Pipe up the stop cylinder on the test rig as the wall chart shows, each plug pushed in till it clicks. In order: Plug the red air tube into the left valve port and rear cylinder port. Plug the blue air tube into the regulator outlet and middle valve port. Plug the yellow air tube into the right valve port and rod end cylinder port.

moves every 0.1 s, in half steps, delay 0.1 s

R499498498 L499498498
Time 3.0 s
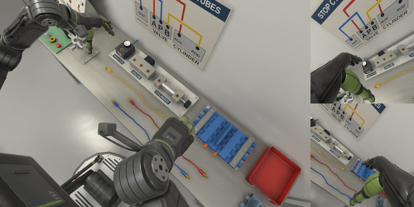C568 R507618271500600500562500579096t515488623i521606624m504606625r487607622l472604602e530597191 L446629365500600499439499421096t515512623i521394624m504394625r487393622l472396602e367620342

B499505498
B498516491
B496531484
B495542478
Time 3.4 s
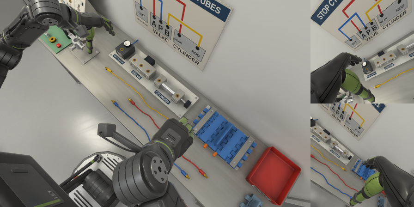C568 R505618270499600500563501578096t515488623i521606624m504606625r487607622l472604602e527597191 L447629366499600500438499422096t515512623i521394624m504394625r487393622l472396602e366620344

B495546477
B495542479
B496531484
L512496489 B498516491
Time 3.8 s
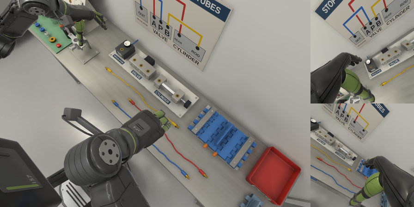C568 R489617276500600499568500574096t515488623i521606624m504606625r487607622l472604602e509597193 L437629375500600499433499426096t515512623i521394624m504394625r487393622l472396602e358620356

hold
hold
R500498496
hold
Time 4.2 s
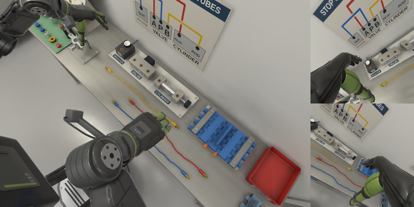C568 R491618274499600500569501573096t515488623i521606624m504606625r487607622l472604602e505597193 L440629374499600499432499427096t515512623i521394624m504394625r487393622l472396602e357620358

hold
hold
hold
hold
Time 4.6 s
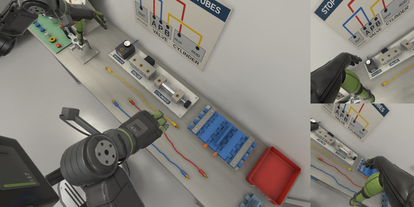C568 R489617275500600500568500573096t515488623i521606624m504606625r487607622l472604602e505597193 L438629375500600499432499427096t515512623i521394624m504394625r487393622l472396602e356620358

hold
Lm500503500
Li498500500m500520498r500513502l500503502
Li496500500m500547483r501546492l502524507
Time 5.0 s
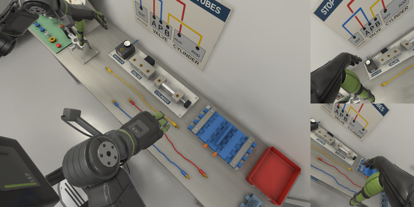C568 R489618275499600500568500573096t515488623i521606624m504606625r487607622l472604602e505597193 L438629374499600499432499427096t515512623i521394624m504399625r487396622l472396603e357620358

Li495500500m502556459r502561468l506556494
Lm502540454r502551450l507562465
Li498500500m502516466r501521456l504539454
Lr501505475l502511463
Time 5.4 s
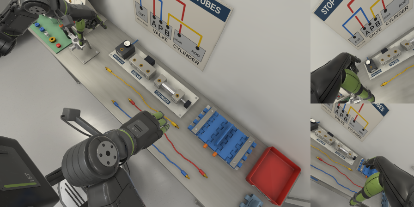C568 R489618275499600500568500573096t515488623i521606624m504606625r487607622l472604602e505597193 L438629374500600499432499427071t515512623i516396624m506456579r490460577l479462576e357620358

Ll501500487
L497498499r501500496l501500498
Rm500497500 Lr500500498l501500498
Ri498500500m500480498r500487501l500497502 Lr500500498l500500498
Ri496500500m500453483r500460494l502476507
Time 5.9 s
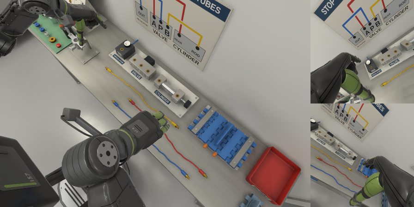C568 R489618275499600500568500573096t515488623i521606624m504604625r487606622l472604602e505597193 L438629375500600499432499427072t515512623i516395624m506456575r490460567l479462561e357620358

Ri495500500m502444459r502439468l506444494 Ll500499499
Rm502459454r503448451l507438465
Ri498500500m502483466r502474452l505461454
Rr501495473l502489463
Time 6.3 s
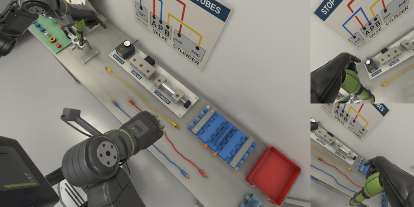C568 R489618275499600500568500573073t515488623i516605624m506547589r489545594l477549597e505597193 L438629375500600499432499427072t515512623i516395624m506456575r490460566l479461560e357620358

R497498499l500500487
Rm500500499r500500498l501500498
R497504499r500500499l501500498 L499504498
R499516498l501500498e500518500 L499516498e502518499
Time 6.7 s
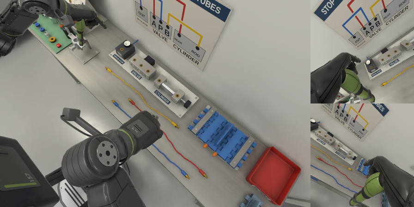C568 R489618275499600500568500573072t515488623i516605624m506543575r490540567l479538562e505597193 L438629375499600499432499427072t515512623i516395624m506456575r490460566l479461560e357620358

R499532498e500536500 L497532499e502534499
R498544497l500501499e500546500 L496546497e500546500
R496548497e500548500 L497548499e500548500
R497548499e501548502 L497546499e500548500
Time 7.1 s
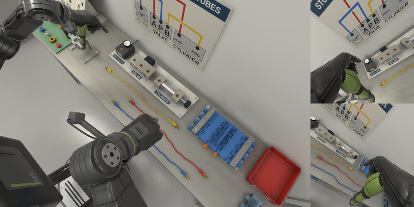C568 R489626275499600500568500573072t515488623i516605624m506543575r490540566l479538560e505606193 L438637374499600499432499427072t515512623i516395624m506456575r490460566l479461560e356629358

R497544499e501546502 L497544499e502546499
R499540498e501542502 L499540498e502542499
R499532498e500536500 L499532498e502534499
R499532498e498534501 L499532498e500534500
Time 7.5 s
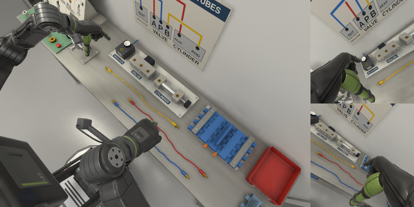C568 R489636275500600500568500573072t515488623i516605624m506543575r490540566l479539560e506615193 L438647374499600499432499427072t515512623i516395624m506456575r490460566l479461560e356638358

R497536499e499538503 L497536499e502538499
R497528499e500536504 L497528499e504536500
R497514499e499524503 L499514498e504522500
L499502498
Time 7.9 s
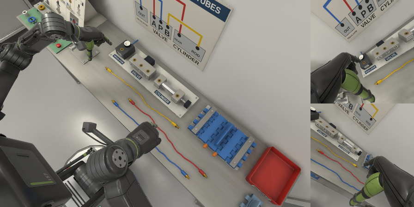C568 R489643275499600500568501573072t515488623i516605624m506543575r490540566l479539560e505622193 L438654375499600499432499427072t515512623i516395624m506456575r490460566l479461560e356645358

hold
hold
hold
R512508493t500502501i500498501 L506506490t500498501i500502501
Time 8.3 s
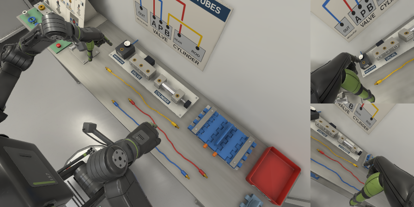C568 R489642275500600500568500573072t515488623i516605624m506543575r490540566l479539560e505622193 L438654374500600499432499427072t515512623i516395624m506456575r490460566l479461560e357645358

R529520486499500498500t500512501i500489501 L512516477501500502500t500488501i500511501
R550538474498502497500 L526528460504502503500
R567552467497502495500t500513501i499487498 L535536448504502503500t500487501i499513498
R578560463495500496500i499487489 L541544438505502504500i499513489
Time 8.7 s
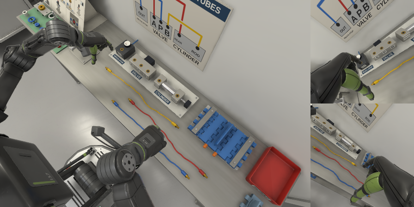C568 R495647272501600499569500573059t515496625i516596625m506543575r490540566l479539560e505626188 L441657370499600500432499427059t515504625i516404625m506456575r490460566l479461560e359647358

R581560461495500496500t500503498i501485483 L541544438505502504500t500497498i501515483
R581560461497502495500t500506493i501489485 L541546438505502504500t500494493i501511485
R580560462497502495500t500510486i501490492 L538546437504500503500t500490486i501510492
R580560462497502495500t500511483i501491498 L539546439504500503500t500489483i501509498
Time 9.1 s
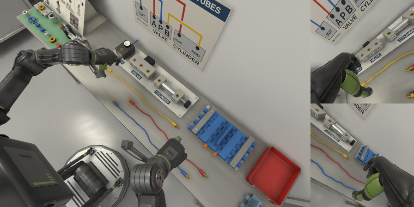C568 R513661264504600496569501572041t515505623i516578609m506543575r490540566l479539560e503634176 L450667357495600504431499428041t515495623i516422609m506456575r490460566l479461560e368651356

R580560462497502495500t501510487i501495500 L539546439505502504500t501490487i501505500
R578560463497502495500t501510494i500496500 L539544439505502504500t501490494i500504500
R574558465497502495500t500505500 L538542442504502503500t500495500i500501500e548514475
R568552466497502495500t500504499i501493498m500500498r500500499l500500499 L534540446t500496499i501507498m500500498r500500499l500500499e544512476
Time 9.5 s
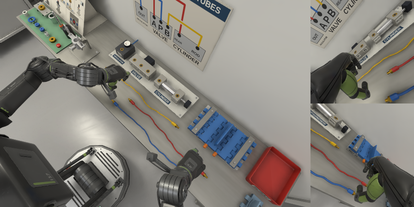C568 R533676255507600493570500571021t516520607i517570608m506543575r490540566l479539560e499639167 L460679342492599507430500429022t516480607i517430608m506456575r490460566l479461560e382657350

R561546470497502495500t500499500i500499500m500501500r500500501 L531536453503502501500t500501500i500501500m500501500r500499500l500500499
R553540475t501502499i500501500r500500501 L527532458t501498499r500500501l501500500
R547536478498500497500t500504499i500498500m501500500r500500499 L522526462501500502500t500496499i500502500m500501500r500499500l501500500
R534526483t501511497i502491497m500500497r500500497l500501498 L515518473501500502500t501489497i502509497m500500497r500500497l500500498
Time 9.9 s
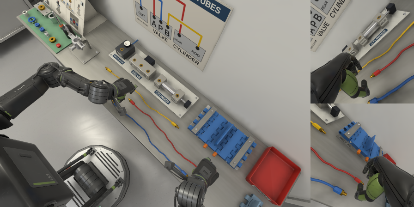C568 R547686249509599491571500571019t517522607i517568607m506544574r490540566l479539559e498641165 L468687332491599509429500429018t517478607i517432607m506457574r490460566l479461559e390660345

R521514488t500501500i500501500m500499500r500500499l500500501 L509512483t500499500i500499500m500499500r500501500l499500500
R508504493t500499501m500500501r500500501 L502506492t500501501r500501501l500500501
Rm500500502l500500501 Lr500500502
Li499497501m500500501
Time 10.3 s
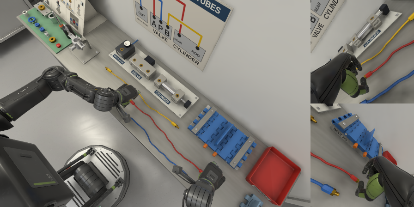C568 R551690247510599490571500571015t517526606i517568607m506543574r490540565l478539560e498641165 L470689329490599510429500429015t517474606i517433607m506456574r490460566l478461559e391661343

Rl501500500
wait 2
L497496502
R497494502
L496496500
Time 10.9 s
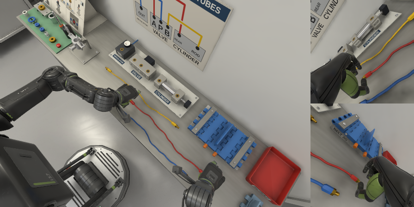C568 R551690247510599490571500571016t517525607i517569607m506544574r490540566l479539560e498641165 L470689329490599510429500429016t517475607i517431608m506456574r490460566l479461560e391660343

hold
hold
R490518503498502501500 L501520502499500503500
R483536507497502502500 L505540504497500504500
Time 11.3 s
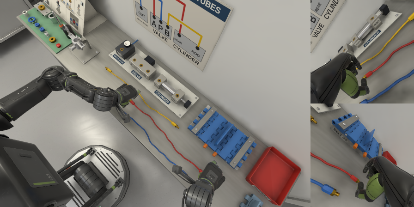C568 R551690247510599490571500570016t517525607i517569607m506544574r490540566l479539560e498641165 L469689329490599510429500429016t517475607i517431608m506456574r490460566l479461560e391660343

R487538505497500502500 L502542503497500504500
R492526502498500501500 L498528501
R496516500 L497516499
R496508500t501505500i500496501 L497510499t501495500i501505500
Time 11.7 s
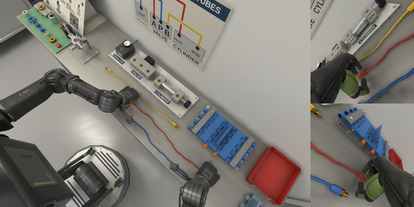C568 R549697248508599488571503570016t517525607i517569607m506544574r490540566l479539560e498642166 L470697330488599508429497429016t517475607i517431608m506456574r490460566l479461560e391664342

R497508499 L497510499
R498512501i501495500 L498512501i501505500
Ri501495500 L498508501i500505500
R496506497t500501500i501495501 Lt500499500i500505501
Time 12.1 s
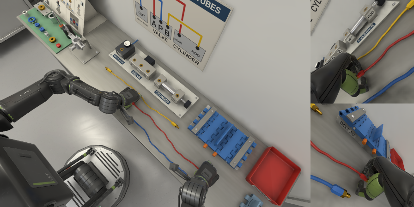C568 R549699248509599489571502570009t518530607i518564607m506544574r490540566l479539560e498643167 L470700330488599508429498429009t518470607i518436607m506456574r490460566l479461560e391665342

Rt500501500i500496501 Lt500499500i500504501
Rt500503500i500496501 Lt500497500i501504501
Rt500504500i500496501 Lt500496500i501505501
R496506497496500500500i501496501 L496504497501500502500
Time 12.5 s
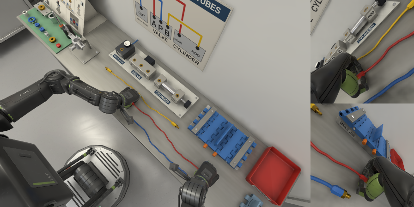C568 R549699249509599489571502570005t518532607i518560607m506544574r490540566l479539560e498643167 L470699330488599508430498429005t518468607i518440608m506456574r490460566l479461560e391666342

R496506497485500490500t500500499i500499500 L496504497511500512500t500499499i500501499l500500499
R495506498477500479500t500502497i500497498m500500498r500500498l500500498e510496517 L496504497522502522500t500497497i500503497m500500498r500500498l500500498e539474483
R495506498472498474500t501505496i501496497m500500497r500500497l500500497 L499504498526502529500t501495496i501505497m500500497r500500497l501500497
R495504498469498474500m500500497l501500497 L497504499528500530500i501505498r500500497
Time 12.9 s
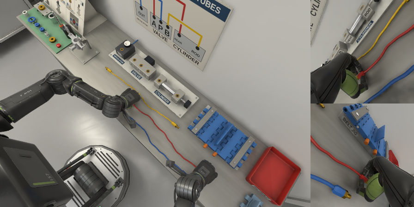C568 R550699248519596479571501570004t518533606i518559607m506544573r490540565l479539559e500643169 L470699330479596519429498429003t517467606i519442606m506456573r490460565l479461559e394663340

R495504498469500474500t501505498i501495499m500500497r500500497l501501497 L497502499527500528500t501495498m500500497r500500497l501499497
R496504500469500474500m500500497r500500497 L497504499527502528500m500500497r500500497
R496504500469500474500t500504499m500500497l500500498 L497504499528502530500m500500497r500500497l500500498e542474465
R496506497469500474500m500500497r500500497l500500498 L497504499528500530500m500500497r500500497l500500498
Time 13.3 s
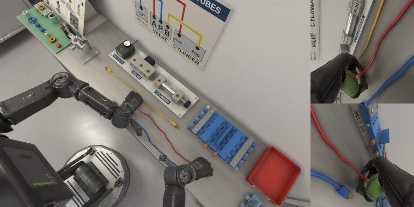C568 R550698248537584460571502570002t518534605i519558606m506544569r490540561l479540555e502643175 L470699330460584537429498430002t518466605i519442606m506456569r490460562l479460555e404658334

R496506497469498474500 L497506499527500528500
R496506497471498473500m500500497r500501497l500501498 L498506501529500527500m500500497r500499497l500499498
R497506499471500473500 L497506502528500530500e535484455
R497504499472500474500t501505498i501494498m500500497r500501498l500501498 L496504500526502527500m500500497l500499498e534476458
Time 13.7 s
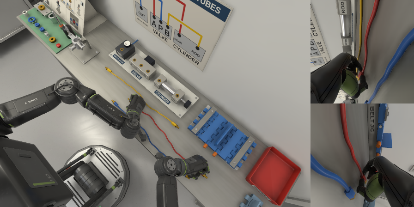C568 R550698247555562444571501570002t517534606i519558607m506544565r490541558l479540553e505646184 L469698331443561555430498429002t518466605i519442606m506456566r490459558l479460553e414653323

R499494498482500485500 L497494502515502515500r499499498
R498482497495500498500 L495482503502500503500e503474501
R498468497510502510500m500501499r499501499l500501499 L495468503488498491500t500497499i500505499m500499498l500499499e489468522
R496460497520502519500t500503499i500497499 L495462498480498481500t500499499i500503499m500499499r500498499
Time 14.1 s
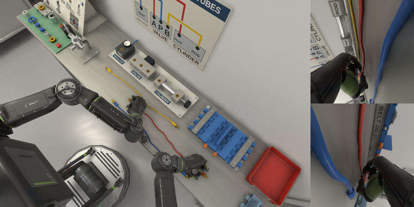C568 R550695247556558441571502570002t518534606i519558607m506544563r490541557l478541551e505646185 L469695331441558556429497429002t518466606i519442607m506456564r490459556l478459551e415647323

R496470497515500515500m500501500r500502500 L495472498484500484500t500499500i500502500m500499501r500499501l500500501
Rt500502499i500498499m500500502r500501501l501499501 Lm500500503r500500502
Rr500500502l501499502 Ll501501502
Rm500499503 Lm500501502r500500502
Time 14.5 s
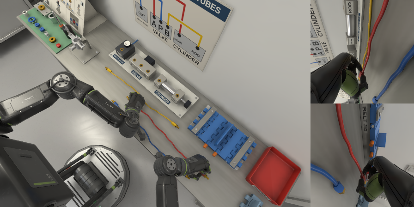C568 R550692247552565445571502570003t518534606i518558607m506545565r490542557l479541552e505644181 L469692331445566552429497430003t518467606i518442608m506455565r490458558l478459552e413646326

Rl500500502
Lt500497499i501504499r500500501l500500501
hold
L496498500
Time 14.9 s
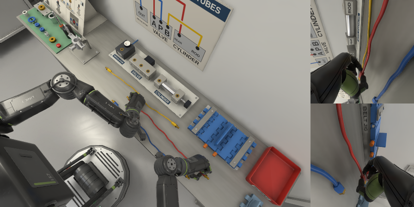C568 R550692247552565445571502570002t518534606i518558607m506544566r490542558l478541554e505644181 L469692331445566552429497430002t518467607i519443608m506456566r490458559l478459554e413646326

L496498500
hold
hold
R493492508504504503500t500504499i501495498m500500501r500500501 L493492508498496497500t500494497i500505497m500500501
R489484518508506507500t500508497i501492496m500501500 L490484519493492492500t500490495i501508495m500499500
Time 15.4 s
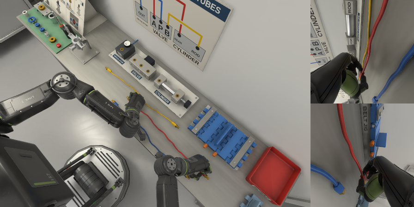C568 R550692247552566445571503570002t518534606i518558607m506544566r490542559l478541554e505644182 L469692331445566552429497429002t518467607i519443608m506456566r490458559l478459554e413646327

R485474534517512514500t501510496i502490495m500501498r500501499l501500499 L486476533487488485500t501489494i502510494m500499498r500499498l500500499
R480466546521516518500t501511495i502490495r500501498l500500498 L482470542481484479500t501489495l500499498e466476542
R476460555524518519500m500500497r500501497l500501498 L479466548479480475500m500500497r500499497e463462544
R473460559525518520500m500500498 L481464547481480474500t501488494i501511493m500500498
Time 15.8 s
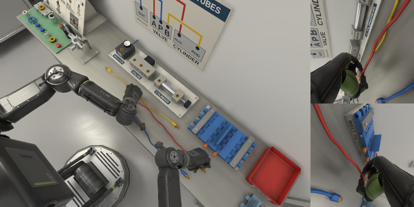C568 R546686257536579451579502562002t518534606i519557607m506545564r490543557l478541552e507642189 L466687339451579536438498421002t518466606i520443608m506455564r490457557l478458552e405641336

R471462560527518519500e507490526 L482464546481480474500t501489495i501510494l501500499e459450537
R470466558529518518500e507490542 L484468546481480474500e455450534
R470464561528520517500e507492544 L485462543482480471500i502511494
R467464564529518516500 L486466540483480470500
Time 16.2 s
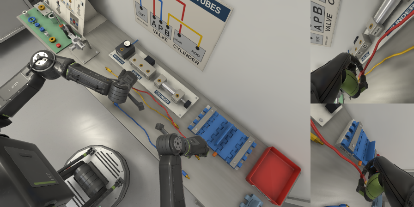C568 R540680269520591463585502552002t518534606i519557608m506545563r490543556l478542552e508640196 L464681347462590520449498414001t518465606i521443608m506455563r490457556l478458551e398634342

R465468565529518516500 L487468542486480471500t501490495
R465468565530518513500 L488472539486480471500
R464468566531518510500 L491472537488480470500
R460470568531518510500 L493474536487480468500
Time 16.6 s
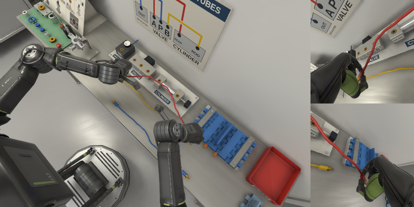C568 R531673286505599485592501539002t518534606i519557608m506545563r490543556l478542552e508639208 L462674357484599504464498407001t518466606i518443608m506455563r490457556l478458551e386633349

R461472570531518510500 L492476534490480469500
R459474571531520510500 L494476533491480468500
R458480572533518509500 L494480531493480467500
R458486572533518506500 L494486531493480467500
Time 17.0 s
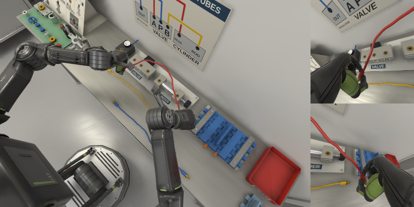C568 R524668300497600505596502527002t518534606i519557608m506545563r490543556l478542552e507639215 L462670363504600497476498403001t518466606i518443608m506455563r490457556l478458551e380635352

R456494573532518505500t500510495i502490494l500500499 L498494529494480469500
R455500576532518505500 L500502528496480468500
R453506577534518504500 L499506526498480467500
R453506577533518502500 L500506525498480467500
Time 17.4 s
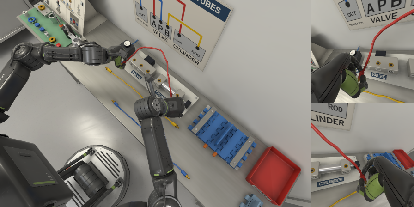C568 R513668319495594533599501512002t518535606i520557608m506545563r490543556l478542551e505642228 L463670370532595496493499400001t518466606i518443608m506455563r490457556l478458551e371641356

R452508577533518502500 L502506524499480466500
R453508579534518499500i501489494 L504508523502480467500
R453510579533518498500 L504510523502480467500
R454508578535518497500t501509496 L506510522503480469500
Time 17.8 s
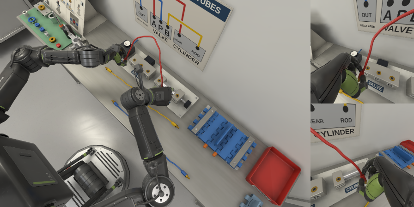C568 R503670338501584555600500498001t518535606i521557608m506545563r490543556l478542551e499647240 L465672376554584503508499400001t518466606i518443608m506455563r490457556l478458551e366647357

R467510569533518498500e469512552 L511510524504482470500
R487512558530516497500t501511495i500489493e474496544 L518510524505484472500
R509510545528514496500t502513493i501487491e483488530 L525512527504484475500
R523510533523512496500t502515492i502485490e489490518 L529512527506486478500
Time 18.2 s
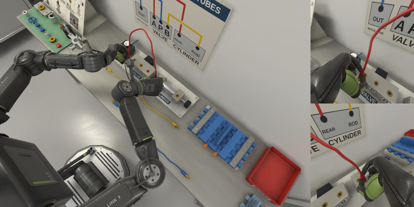C568 R500672352510569571599500486001t518535606i518557608m506545563r490543556l478542551e494648249 L469674383569571514520499402001t518466606i518443608m506455563r490457556l478458551e366653356

R523508521517510497500t502517490i504483488e492494511 L523508521505490484500
R517504514511506499500t502519489i504482487e492498511 L516504512503494489500t501488494i503513492
R507498505e495500507 L507500505502496495500
R500498500502500499500t501514493i503486491m500501498r500501499e497500504 Lt500490496i502511494
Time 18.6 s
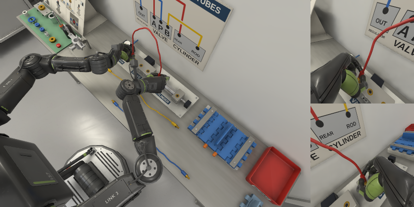C568 R504674356515563576598501481001t519535606i519557607m506545563r490543556l478542551e493647251 L473676386574565519525499403001t518466606i518443608m506455563r490457556l478458551e368656355

R500498496t500509496i502489494l500500499
Ri502490494m500501499 Li502511493
Rl501500500
Rm500500501 L499496498
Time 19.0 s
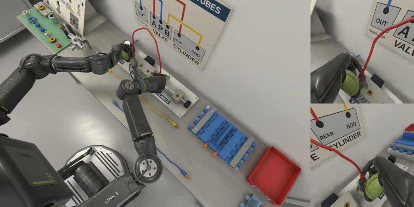C568 R504674356515563576598500481002t519535606i519557608m506546561r490544555l477542550e493647251 L473676387574565519526500403001t518466606i518443608m506455563r490457556l478458551e369656355

R501498497 L501496497
R503498496 L503496496
hold
hold
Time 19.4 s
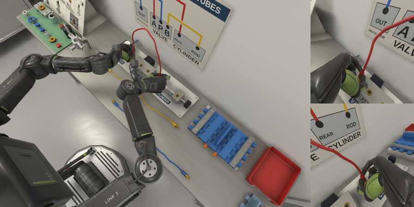C568 R505674356515563576598500481002t518535606i520557608m506546562r490544555l478542550e493647251 L473675386574565519526500403001t518466606i518443608m506455563r490457556l478458551e369656355

R499498498 L499496498
hold
R499502498501500497500 L500500500503500498500
R497508499505500493500e497500506 L498504501510500494500
R496516500507500492500e497500506 L498510501514500492500
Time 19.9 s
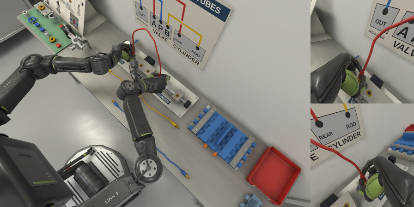C568 R505675356517561577598498481002t518535606i520557608m506546562r490544555l478542550e493647251 L474676387575563522526502403001t518466606i518443608m506455563r490457556l478458551e368657354

R497518502509500491500e497502504 L498512501516500491500
R497518499e497502504 L498514501512500493500
R499512498503500496500e497498504 L497510499
R501508497e497494506 L499508498
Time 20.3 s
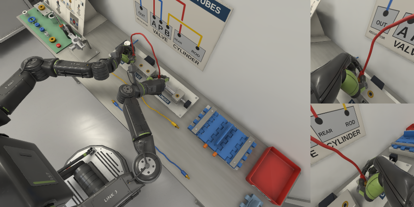C568 R504678357519558579598495480002t518535606i520557608m506546562r490544555l478542550e492647251 L474678388578557526526509404001t518466607i518443608m506455563r490457556l478458551e367660354

R501508497e497492506 L500508496
R498504497t501510495i501488492e500490500 L501504497
R498504497t501509496i501489493e499490503 L501504497
Rt501511495i500487492r500499500e497492506 Lt500489495i502512492
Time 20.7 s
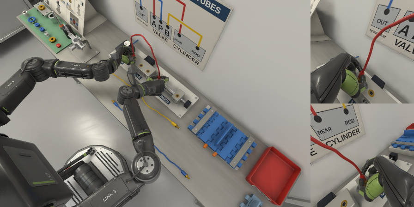C568 R504680357519557580598494480002t519534606i523557607m506546562r490544555l478542550e492644252 L473680388578557527526509404001t518466606i519443608m506455563r490457556l478458551e367661354

R502502499t501514493i499486490 Lt501487494i503514491
Rt502516492i502484489 Lt501485492i502516489
R499502498t501512494i501487491r499500500 Lt502482490i499516488
Rt501511495 L497502499t503480489i503519486
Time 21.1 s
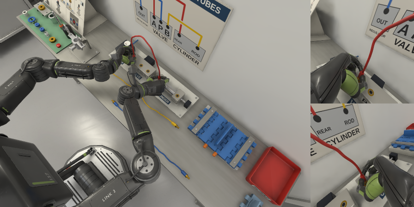C568 R504680357520557580598494480002t519535606i519557607m506546562r490543556l478542550e492644252 L474680388578557527526509404001t517465606i519443607m506455563r490457556l478458551e367660354

Rt502514493i503486490 L496502497t503479488i504520485
Rt502516492i503484489 Li505520484
Rt502518491i504482488
Rt502520489i504481486
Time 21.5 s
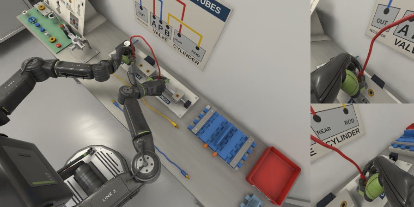C568 R505680357520557580598494480002t519535606i519557607m506546562r489543556l478542550e492644252 L474680388578557527526509404001t517465606i519443607m506455563r490457556l478458551e367660354

Rt502521488i505480485
Ri505479484
hold
hold
R495508498 L498508497
